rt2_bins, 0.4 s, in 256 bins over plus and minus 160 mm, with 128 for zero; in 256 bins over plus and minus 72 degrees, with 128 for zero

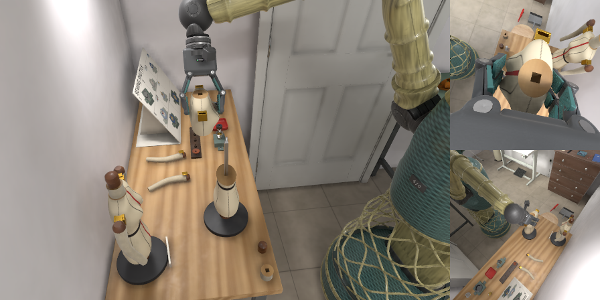R 836 -200 1186, 8 53 -84, 99 -14 0, 75. Base. Camera 953 426 1614, -20 -71 -67, -96 27 0

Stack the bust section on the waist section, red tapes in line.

0 109 156 147 128 128 128 113 128 128 128
